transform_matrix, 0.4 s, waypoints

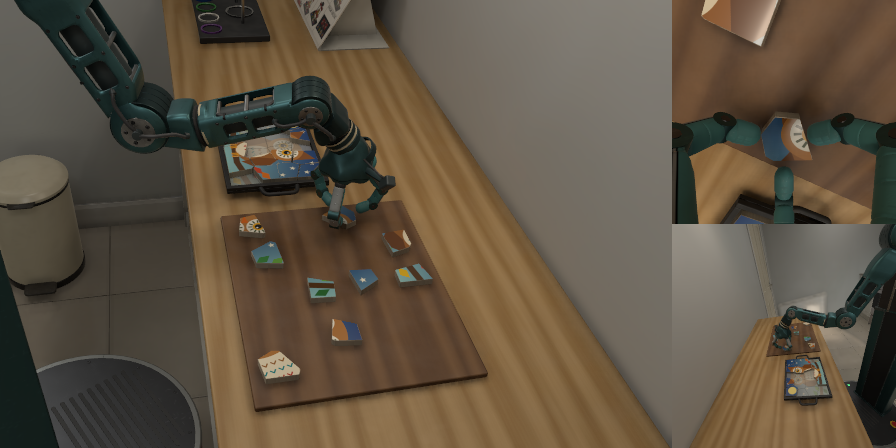R 456 -294 24, 0 0 -100, -90 44 0, 47, tips 0 -32 136, 27 16 136, -28 16 136. Base. Camera -249 -1008 809, 54 56 -63, 76 -65 7
matrix: -0.444 -0.896 0.001 0.456 -0.896 0.444 0.003 -0.294 -0.003 0.001 -1.000 0.024; gripper: 0.047; thumb: 0.000 -0.032 0.136; index: 0.027 0.016 0.136; middle: -0.028 0.016 0.136
base: 0.000 0.000 0.000

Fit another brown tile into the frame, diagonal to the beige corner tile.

matrix: -0.444 -0.896 0.001 0.456 -0.896 0.444 0.002 -0.294 -0.003 0.000 -1.000 0.015; gripper: 0.025; thumb: 0.000 -0.026 0.136; index: 0.022 0.013 0.137; middle: -0.023 0.013 0.137
